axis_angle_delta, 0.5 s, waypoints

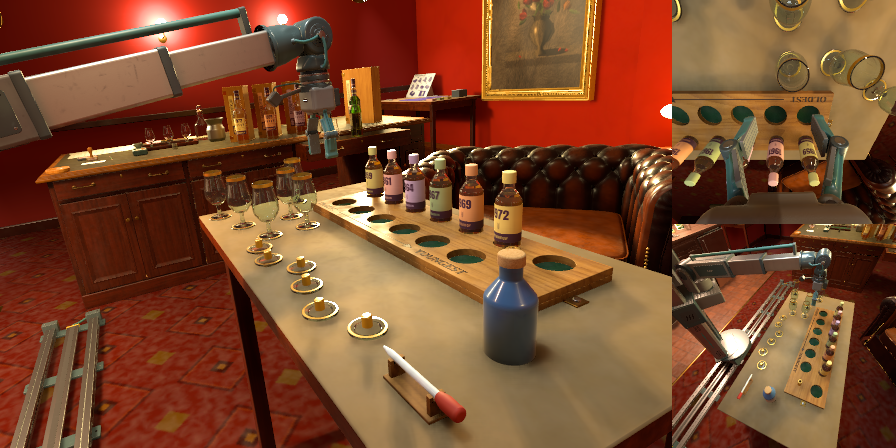R 614 -572 164, 1 -1 -100, 78 63 0, 69. Base. Camera -310 -791 309, 93 21 -31, 19 -98 -9

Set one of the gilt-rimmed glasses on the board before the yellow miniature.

position: -2.1 4.8 -1.6; rotation: 0.22 -0.02 -0.97 2.3
base: 0.0 0.0 0.0
